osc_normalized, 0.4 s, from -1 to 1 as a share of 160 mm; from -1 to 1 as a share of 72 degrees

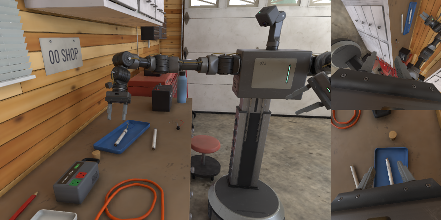R 478 -789 136, 50 0 -87, 0 -100 0, 60. L 597 -86 269, -39 -66 -64, -34 -55 76, 50. Camera 1323 -445 492, -93 -12 -34, -13 99 0

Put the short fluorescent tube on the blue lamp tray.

done
